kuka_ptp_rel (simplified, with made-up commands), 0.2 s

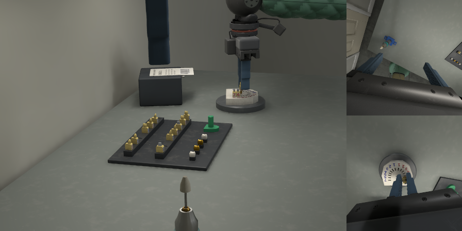R joints -11 80 15 110 82 -96 10, 584 -672 66, 0 0 -100, -13 99 0, 13. L joints 108 33 -90 97 -74 97 -115, 773 72 319, 0 0 -100, 0 -100 0, 110. Torso joints 605. Base. Camera 762 698 437, 0 -95 -31, -100 1 -4

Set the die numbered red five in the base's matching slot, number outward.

R: PTP_REL {A1 -0.22, A2 -0.14, A3 -0.16, A4 0.07, A5 -0.24, A6 0.31, A7 0.04}
R: GRIP(0.0)
